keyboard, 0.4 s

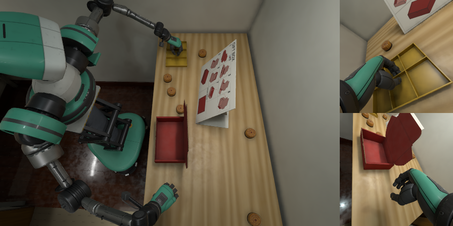R -52 829 -17, 1 100 0, 67 0 74, 20, tips 15 29 124, 21 64 125, 4 64 125, -13 65 122, -27 67 109. L 14 961 881, 1 100 0, -100 1 3, 6, tips 15 -37 124, 24 -58 125, 6 -58 125, -10 -40 66, -21 -39 60. Base. Camera 1758, -3 92 40, 100 3 0

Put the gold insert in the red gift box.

L> x5 thumb 0 -4 0 index 0 1 0
